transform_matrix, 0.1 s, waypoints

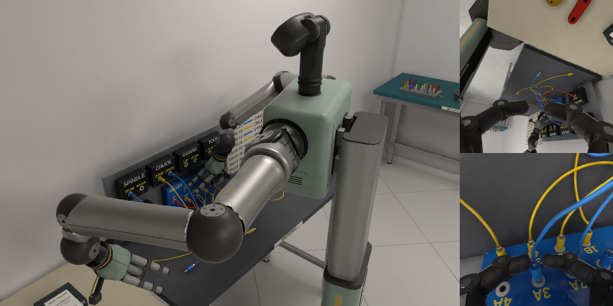R 525 -252 104, 34 6 -94, 29 94 17, 12, tips 0 -16 129, 23 103 128, 0 14 130, -23 105 127. L 347 495 329, 5 -56 -83, 99 10 -1, 17, tips 0 18 129, 23 -103 129, 0 -16 131, -23 -103 129. Base. Camera -224 1082 1077, 38 -79 -47, -90 -43 -2
right matrix: -0.895 0.290 0.338 0.525 0.329 0.942 0.064 -0.252 -0.300 0.168 -0.939 0.104; gripper: 0.012; thumb: 0.000 -0.016 0.129; index: 0.023 0.103 0.128; middle: 0.000 0.014 0.130; ring: -0.023 0.105 0.127
left matrix: -0.087 0.995 0.050 0.347 0.824 0.100 -0.557 0.495 -0.559 -0.007 -0.829 0.329; gripper: 0.017; thumb: 0.000 0.018 0.129; index: 0.023 -0.103 0.129; middle: 0.000 -0.016 0.131; ring: -0.023 -0.103 0.129
base: 0.000 0.000 0.000

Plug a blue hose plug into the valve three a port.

right matrix: -0.894 0.284 0.346 0.523 0.329 0.941 0.077 -0.251 -0.303 0.183 -0.935 0.104; ring: -0.023 0.104 0.127
left matrix: -0.097 0.994 0.055 0.347 0.824 0.111 -0.556 0.496 -0.559 -0.008 -0.829 0.329; thumb: 0.000 0.019 0.130; index: 0.023 -0.102 0.130; middle: 0.000 -0.017 0.131
